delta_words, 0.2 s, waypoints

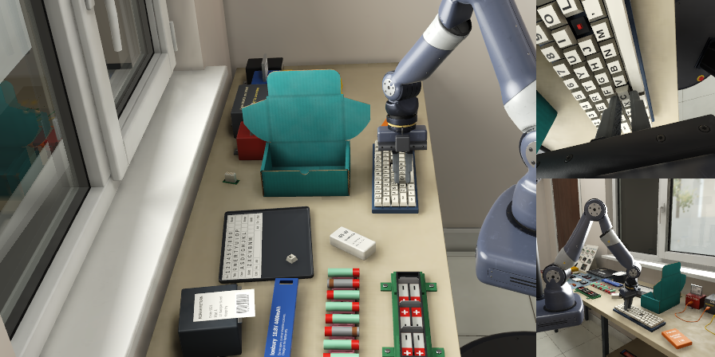R 231 1014 1526, -1 98 -22, 99 -1 -11, 15. Base. Camera 1057, -5 54 84, 100 9 0

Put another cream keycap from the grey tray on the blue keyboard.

R down 1 away 1 tipaway 0 open 15 B500500500
